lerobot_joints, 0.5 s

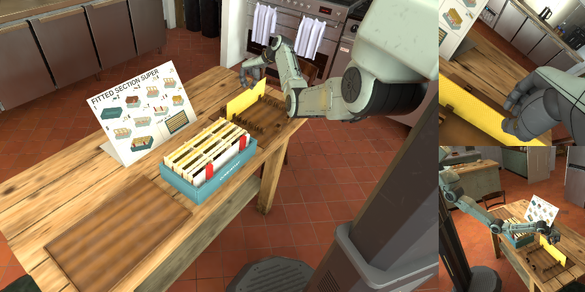R joints 15 45 59 27 -77 -46, 809 -87 149, 1 1 -100, 86 51 1, 15, tips 19 39 148, 31 73 150, 8 73 150, -13 48 80. Torso joints 637. Base. Camera -260 447 871, 68 -25 -69, -32 -95 2
{"j1.pos": 14.9, "j2.pos": 44.7, "j3.pos": 59.5, "j4.pos": 26.8, "j5.pos": -77.2, "j6.pos": -45.6, "grip.pos": 13, "thumb_x.pos": 19.4, "thumb_y.pos": 39.3, "thumb_z.pos": 148.4, "index_x.pos": 30.8, "index_y.pos": 73.1, "index_z.pos": 149.9, "middle_x.pos": 8.1, "middle_y.pos": 72.9, "middle_z.pos": 150.1, "ring_x.pos": -13.4, "ring_y.pos": 48.4, "ring_z.pos": 80.1, "t1.pos": 637.0, "forward.pos": 0.0, "left.pos": 0.0, "turn_left.pos": 0.0}

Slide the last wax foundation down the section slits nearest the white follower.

{"j1.pos": 14.8, "j2.pos": 44.7, "j3.pos": 57.5, "j4.pos": 26.9, "j5.pos": -75.5, "j6.pos": -46.3, "grip.pos": 12, "thumb_x.pos": 19.5, "thumb_y.pos": 39.4, "thumb_z.pos": 148.5, "index_x.pos": 30.8, "index_y.pos": 73.1, "index_z.pos": 149.9, "middle_x.pos": 8.1, "middle_y.pos": 72.5, "middle_z.pos": 149.6, "ring_x.pos": -13.5, "ring_y.pos": 48.2, "ring_z.pos": 79.8, "t1.pos": 637.0, "forward.pos": 0.3, "left.pos": 0.0, "turn_left.pos": 0.0}
